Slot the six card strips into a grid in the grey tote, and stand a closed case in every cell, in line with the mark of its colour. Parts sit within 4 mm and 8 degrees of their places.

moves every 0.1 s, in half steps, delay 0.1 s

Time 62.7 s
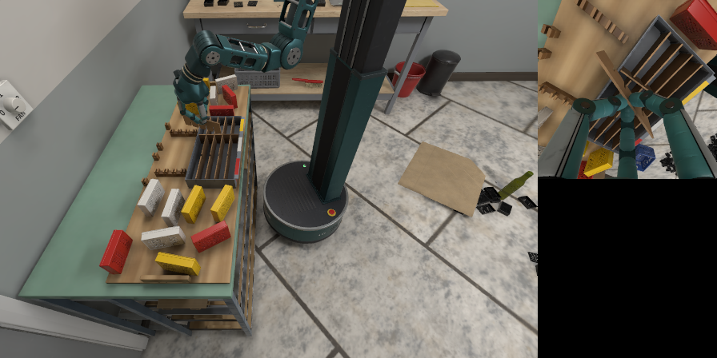C551 R444630416498600504599501517000t500493650i510505651m494503650e515590453

R542518417498462500500
R530518439498472500500
R517516465498484500500
R507512485498492500500
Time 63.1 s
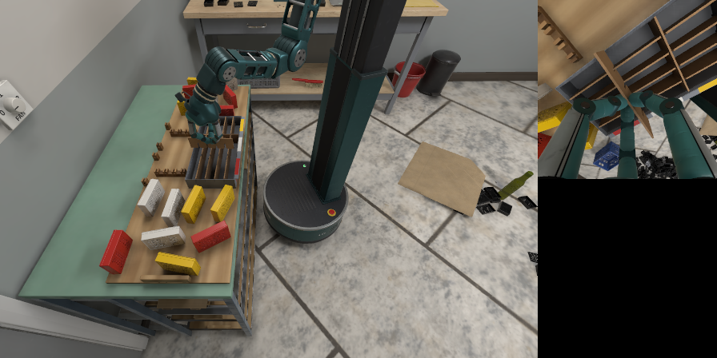C551 R454633398497600504589501545000t500493650i510505651m494503650e517590449

R501506496
R500502500
R500500500
hold
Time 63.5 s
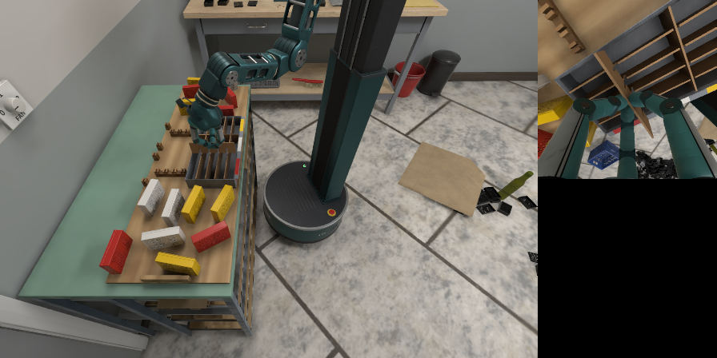C551 R455635395497600503588501548000t500493650i510505651m494503650e517590448

hold
R502504502503502507500
R502510502503502515500
R502518502
R504522503
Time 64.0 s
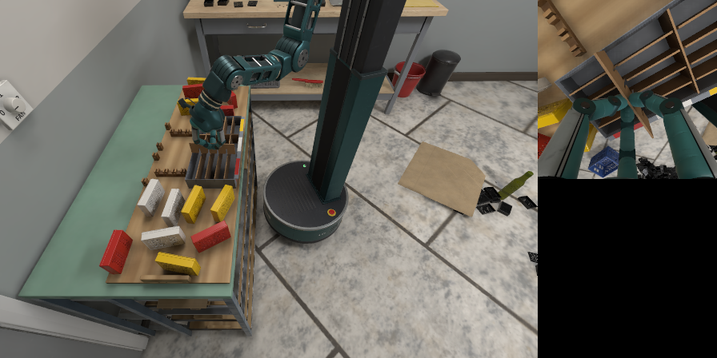C551 R455637396490599505588506547000t500493650i510505651m494503650e519590449

R502518500
R498510500498500498500
R496512499500500492500
R494516501500500490500
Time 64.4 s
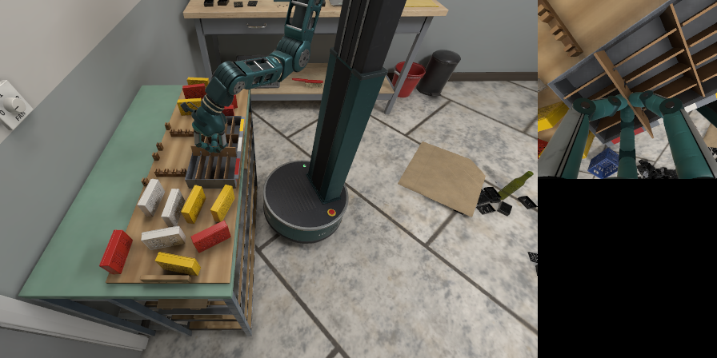C551 R455640396491600504588505547000t500493650i510505651m494503650e520591450

R496528499500500492500
R498536500
R500524500
R500506500500500500500
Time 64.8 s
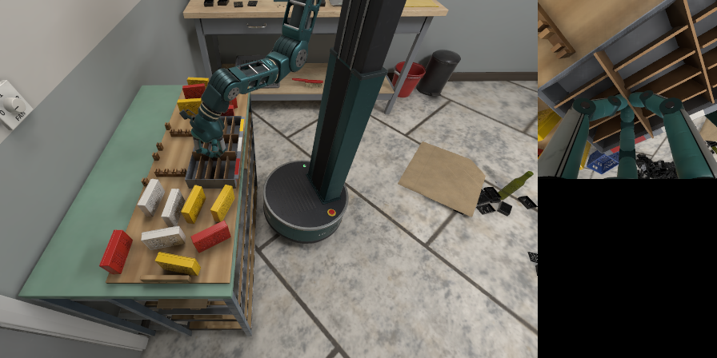C551 R454646396497600505588501547000t500493650i510505651m494503650e518590449

hold
R500500500
Rt500509495m514492491
Rt500500498i492496495m505497496
R500498500t500483502i510506500m487507501
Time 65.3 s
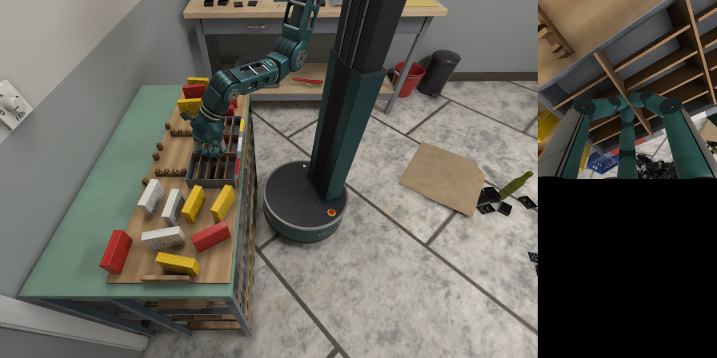C551 R454646396497600505588501547000t500493650i510506651m494503650e518590449

Rt500477502i522512501m475514502
Rt500472503i524514502m472516503
Rt500470503i517510501m473516503
R500502500t500487500i507504500m477513502
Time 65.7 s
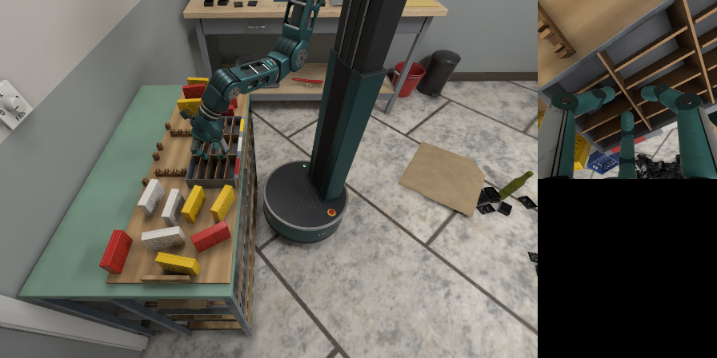C551 R454645396496600504588501547046t500468652i529517652m476514650e518590449

R498490500t500498500m492505501
R500478502t500504500m501499500
R500466512500504500500m505497501
R497462528500512500500
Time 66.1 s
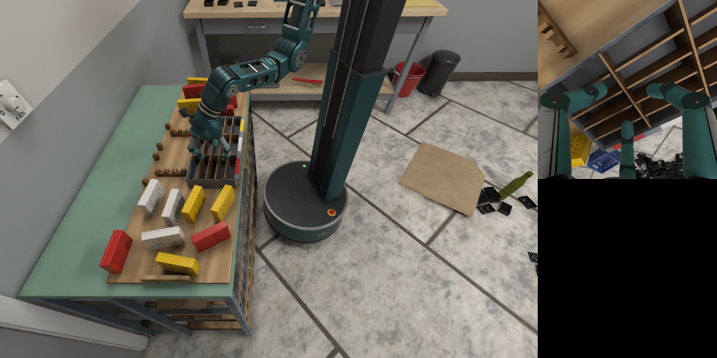C551 R454643396497600504588501547063t500461652i533519652m463521652e518590449

R491470559500524500500m503498500
R485482591498538498500
R481488608498546498500
R480492614498552500500
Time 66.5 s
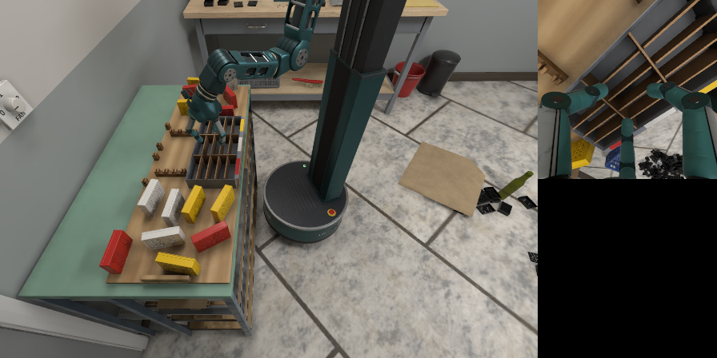C551 R452637410498600504596501527059t500462652i533519652m467519652e519591454

R482496617500554500500
R481496619500556500500
R482498617500556500500
R480500616500556500500
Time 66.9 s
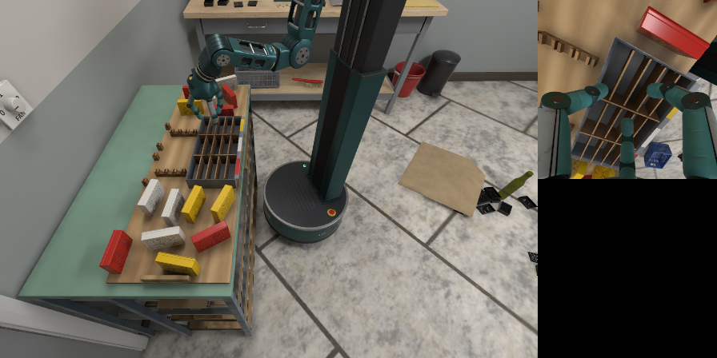C551 R448636435500600502599501488059t500462652i533519652m467519652e523593461

R480502616500556500500
R480502616500558500500
R480504616500558500500
R480504614500556502500
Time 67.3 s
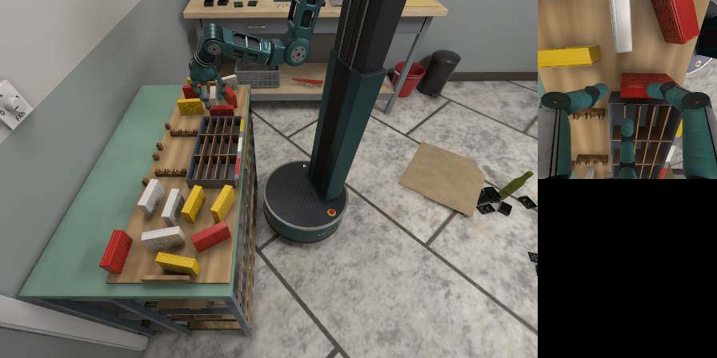C551 R444636460501600501585500448059t500462652i533519652m467519652e522593465

R482506603502548502500
R486508585502540500500
R490510561502530500500
R494512540500520500500
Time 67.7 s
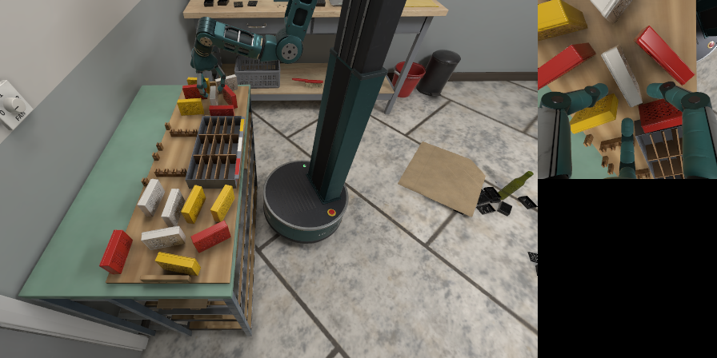C551 R441638481500600500563500422059t500462652i533519652m467519652e517592468

R497508518
R497502506502502500500
R500500500
hold
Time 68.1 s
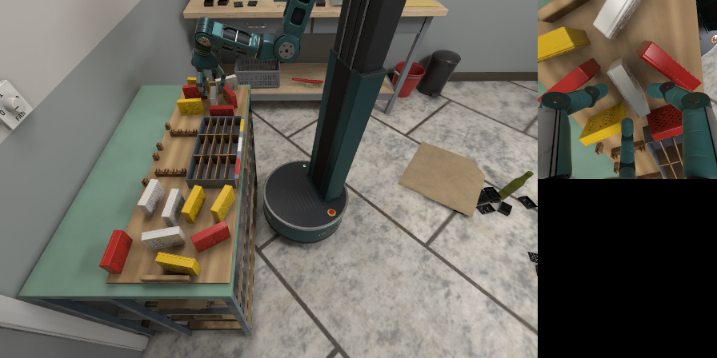C551 R440639484500600500558500419059t500462652i533519652m467519652e516592469

R500504498t500502500i498499500m502499500
R500520500t500508500i493496500m507496500
R500534500t500511500i490494500m510494500
R500526500t500511500i490494500m510494500
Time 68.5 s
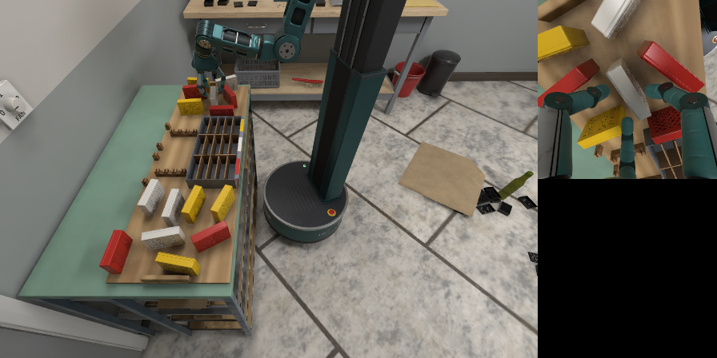C551 R440642484500600500558500419051t500467652i529517652m471517652e516592469

R500510500t500511500i490494500m510494500
Rt500501500i499499500m501499500
Rt500503499i495497498m505497498
hold
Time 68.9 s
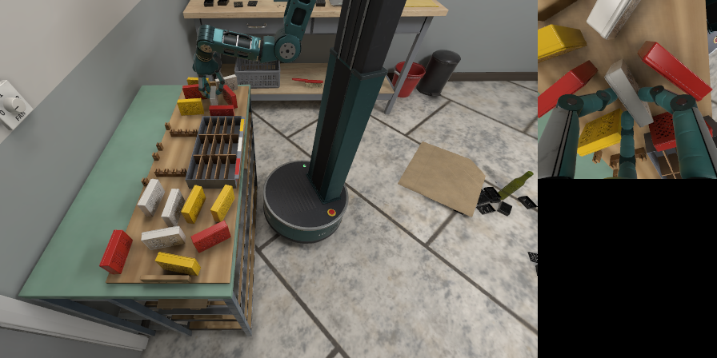C551 R440644484500600500558500419033t500476652i522513653m479512653e516592469

R498498500t500505499i494496498m506497498
R498486500
R500470500
R500448500
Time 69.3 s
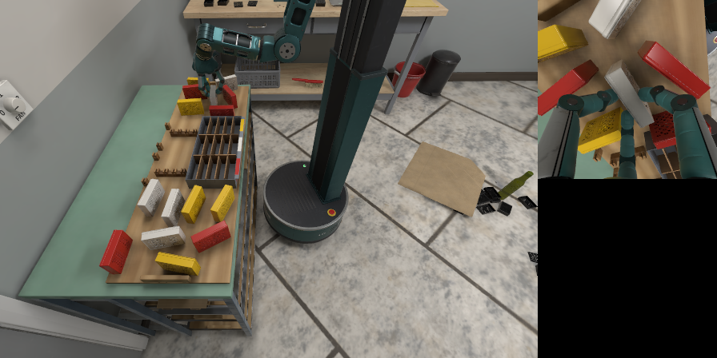C551 R440642484500600500558500419030t500478652i522513652m481511651e516592469

R501428494
R500422467
R498428436500502498500
R495450401
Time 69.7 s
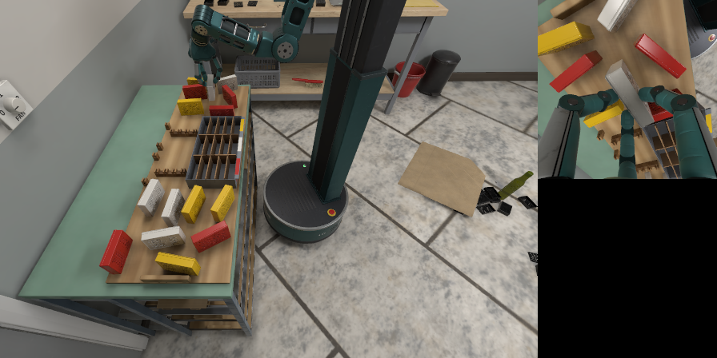C551 R440628480500600501558501419029t500479652i522513653m482511651e514591468

R495474379498502498500
R495488369498502498500
R495494369498504498500
R495498369500506498500
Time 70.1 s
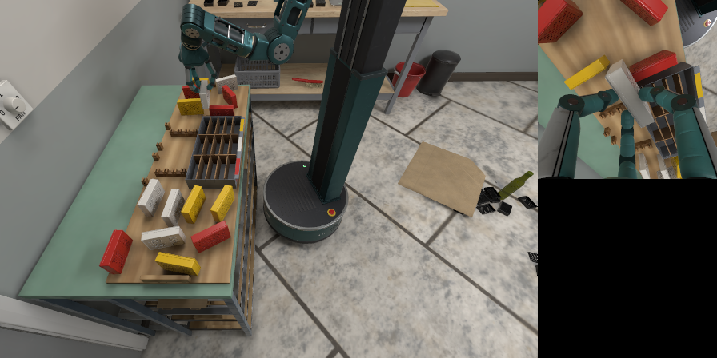C551 R439622454501600500557500418029t500479652i522513653m482511651e508589460

R495500369498506498500
R494502371498506498500
R495504377498508498500
R496506393498508498500
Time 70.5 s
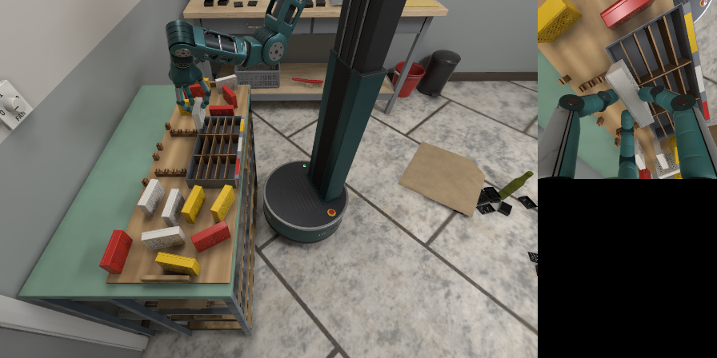C551 R438623427502600501553500415029t500479652i522513653m482511651e501583447

R498508416498506498500
R498510447498504500500
R499510471498504500500
R500506488
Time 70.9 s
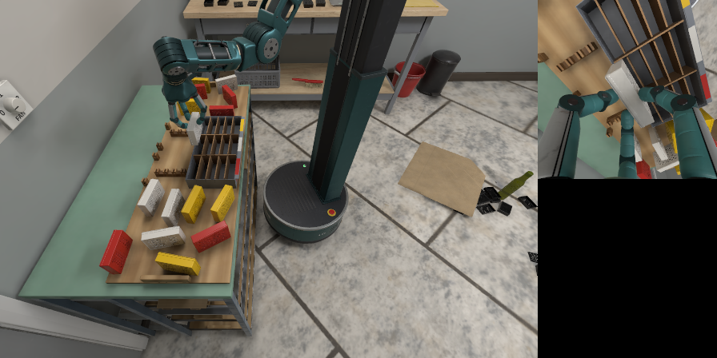C551 R437625411503600500549499413029t500479652i522513653m482511651e496576436

hold
R500500500
hold
R500502500
R500508500502498500500
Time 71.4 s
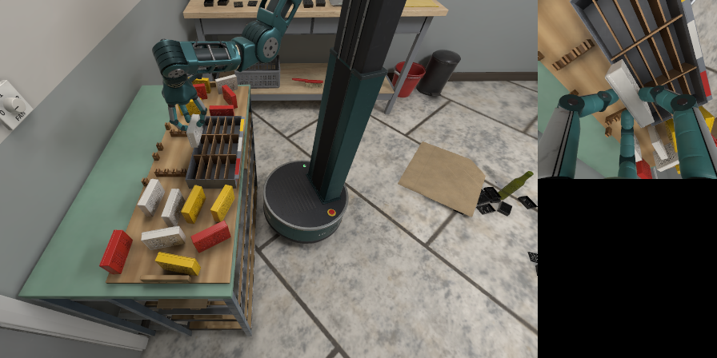C551 R437625410503600500548498412029t500479652i522513653m482511651e495576435

R500518498504498499500
R500526498
R500530498
R500528500
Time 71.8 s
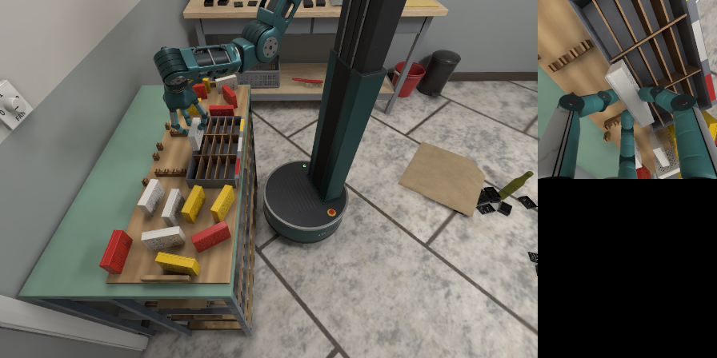C551 R437629410504600502549500413029t500479652i522513653m482511651e495575435

R500528500
R500536500
R500546500
R500546500
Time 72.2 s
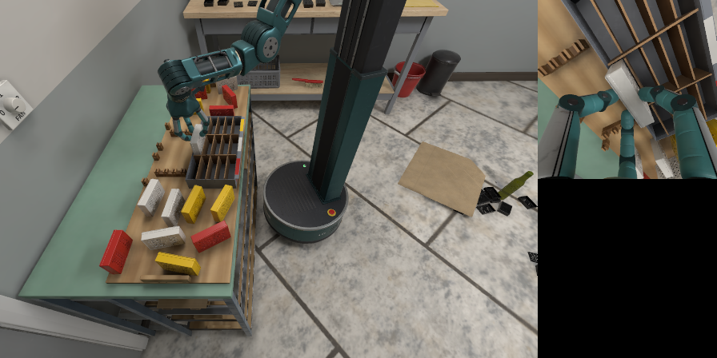C551 R437637410504600502549500413029t500479652i522513653m482511651e495575435

R500538500
R500520500
R500506500
hold
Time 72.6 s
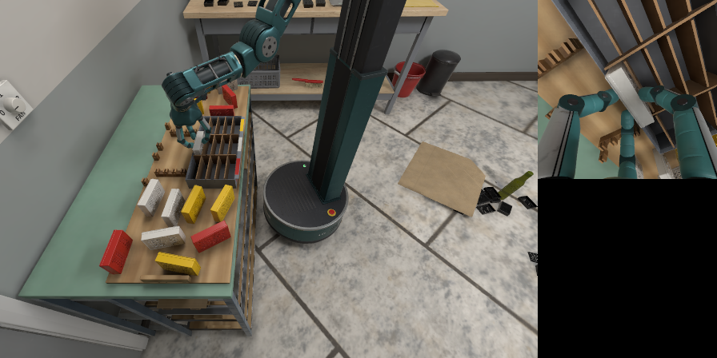C551 R437643410504600502549500413029t500479652i522513653m482511651e494574434

hold
Rt500500499i495497498m501499499
R498498500t500494500i501501499m495503500
Rt500487501i508505500m488507501
R498496502t500485501i510506500m487508501
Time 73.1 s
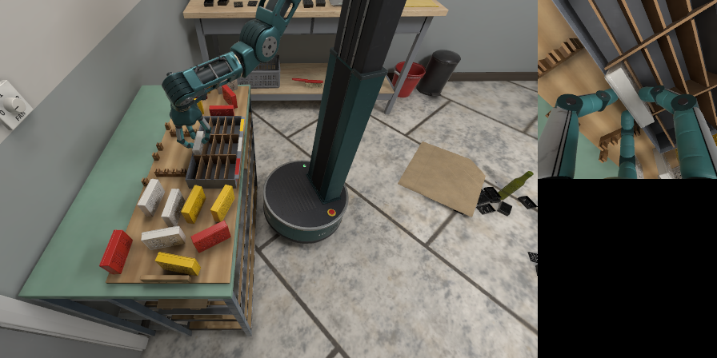C551 R437643409504600502549500413033t500475652i523513652m480512651e494574434

R500488502i509505500m489506501
R499478504i505503500m495503500
R497472516500502500500m498501500
R493472535500504500500
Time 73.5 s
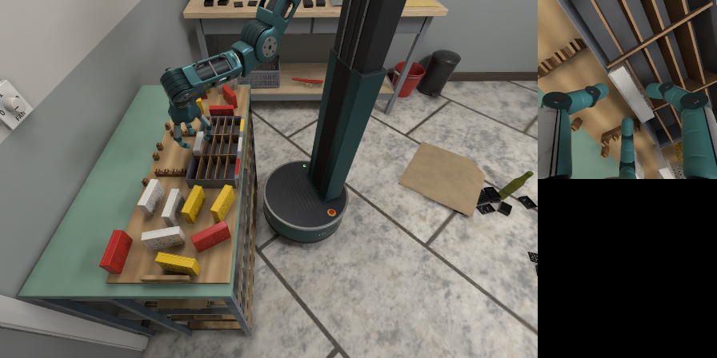C551 R437640410504600502549500413058t500462653i532519652m468519652e494575435

R484480570500508500500
R478492602500512500500
R477498622500514502500
R476500628500516502500
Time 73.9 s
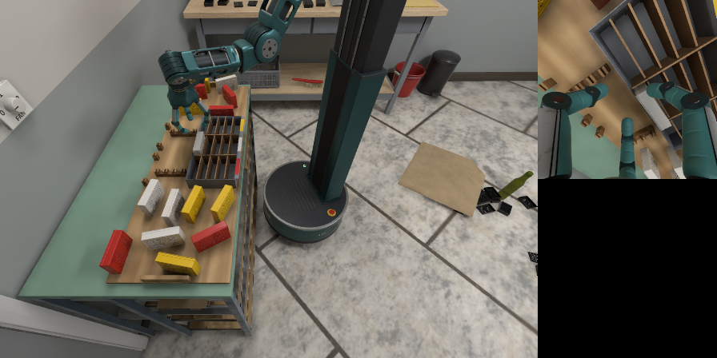C551 R434637427504600501543499410059t500462653i533519652m468519652e495579442

R473500629500516502500
R474502627502516502500
R475502630502516502500
R473502629502516502500
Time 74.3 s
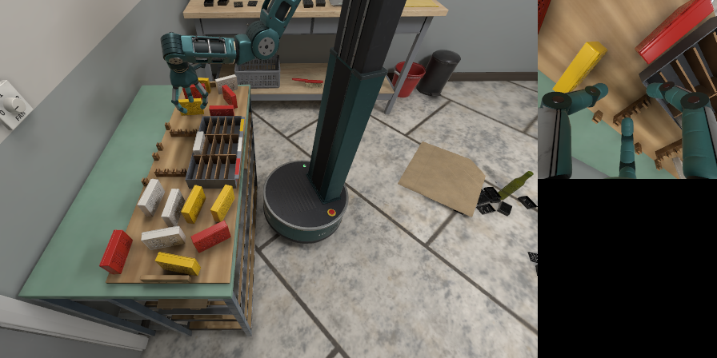C551 R428637454502600500532500405059t500462653i533519652m468519652e496583455

R473502629502516502500
R474504625502514502500
R479506610500512502500
R480506592500510502500
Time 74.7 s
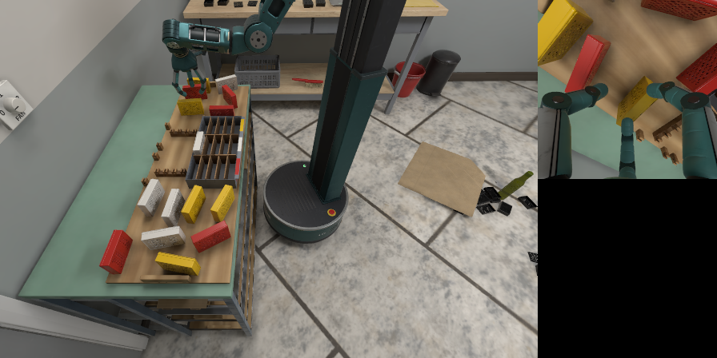C551 R423638482501600500521500402059t500462653i533519652m468519652e492582466

R485508568502506502500
R491510545
R496506522502502502500
hold
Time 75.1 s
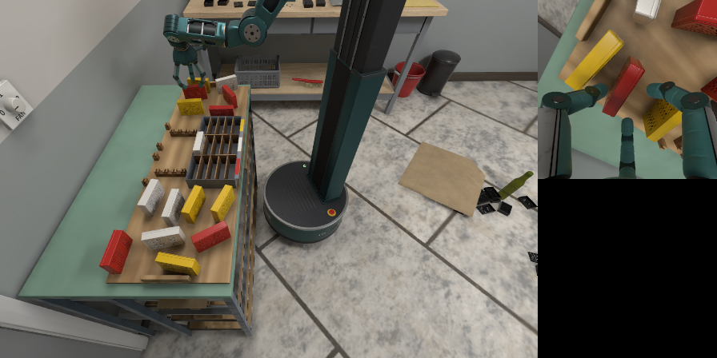C551 R420639495500600500517500402059t500462653i533519652m468519652e489580472

hold
hold
R502520498t500506500i495497500m504497500
R502536498t500511500i491495500m509495500
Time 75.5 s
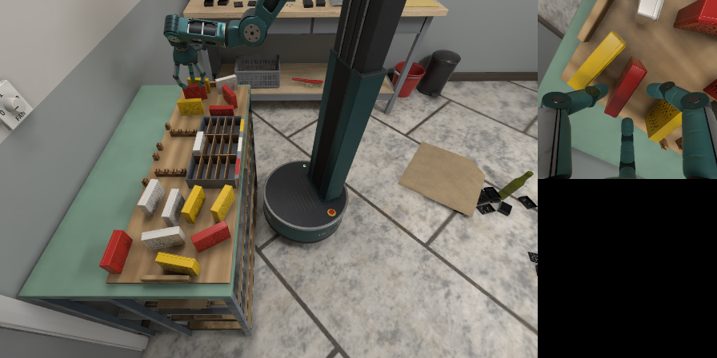C551 R420640495499600500517500401059t500462653i533519652m468519652e489580473

R500528500500498498500t500512500i490494500m510494500
R498510500t500512500i490494500m510494500
Rt500505500i493496500m507496500
Rt500504498i496498498m504498498
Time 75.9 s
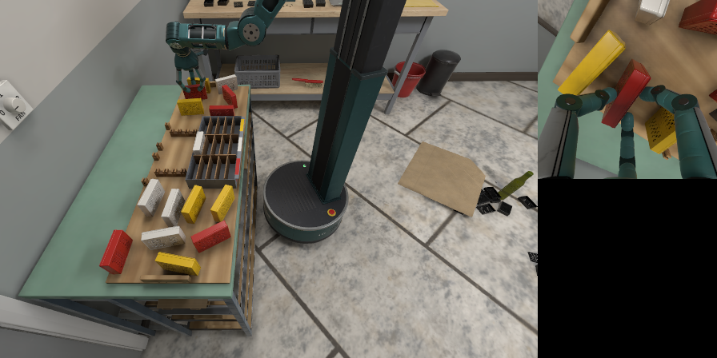C551 R420645495501600500518500402034t500476653i522513653m478513653e488579473

Rt500504498i496498498m504498498
R500498500t500508498i495497498m505497498
R500488500
R500472500t500507498
